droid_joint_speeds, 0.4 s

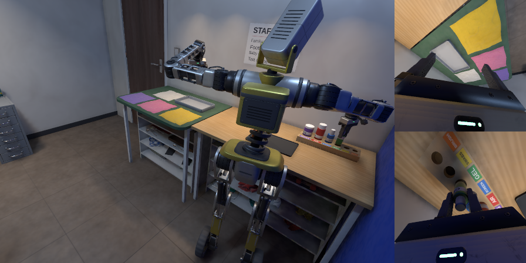R joints 68 58 -76 64 82 -80 -43, 497 -463 908, 0 0 -100, -74 67 0, 32. L joints 85 86 -63 97 -99 98 -143, 409 520 1143, 27 15 -95, -50 87 0, 110. Torso joints 474. Base. Camera -879 -68 1451, 81 35 -47, 42 -90 6

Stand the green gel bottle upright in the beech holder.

[-0.04, -0.01, 0.00, -0.01, 0.00, 0.04, 0.00, 0.75, 0.00, 0.00, 0.00, 0.00, 0.00, 0.00, 0.00, 0.00, 0.000, 0.000, 0.000, 0.000]
